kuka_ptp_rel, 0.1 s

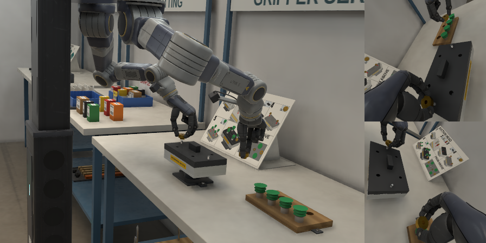R joints 89 77 -112 105 93 -41 -38, 398 -288 160, 0 0 -100, 68 73 0, 22, tips 15 27 124, 24 63 126, 6 64 125, -11 42 56, -22 42 51. L joints 57 46 -114 118 23 -62 31, 356 36 138, 0 0 -100, -74 67 0, 20, tips 14 -27 124, 23 -61 125, 6 -64 126, -10 -43 56, -22 -41 51. Torso joints 731. Base. Camera -358 -1336 514, 45 87 -21, 89 -45 6

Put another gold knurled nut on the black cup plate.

R: PTP_REL {A1 -2.13, A2 0.28, A3 -0.57, A4 2.08, A5 -1.25, A6 0.10, A7 0.74}
R: GRIP(6.6)
L: PTP_REL {A1 -0.10, A2 0.08, A3 0.22, A4 0.14, A5 0.17, A6 -0.19, A7 -0.01}
L: GRIP(5.7)
SET_torso({t1 -1.2})
